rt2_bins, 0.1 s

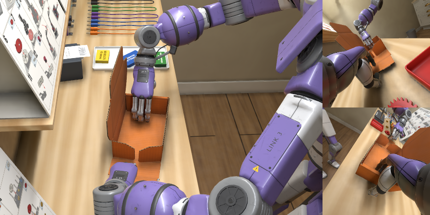R 474 -99 20, -1 -8 -100, -13 99 -8, 65, tips 15 6 125, 21 87 125, 4 87 125, -12 87 121. L 429 216 8, 6 -37 -93, -14 92 -38, 14, tips 17 -26 106, 18 -67 108, 7 -44 75, -10 -40 66. Base. Camera 176 978 909, 18 -76 -62, -97 -26 4

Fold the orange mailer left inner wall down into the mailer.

0 128 128 128 128 128 128 67 128 128 128 128 128 128 128 128 128 128 128 128 128 127 130 125 127 128 221 128 128 128 128 128 128 128 128 128 128 128 128 128 128 128
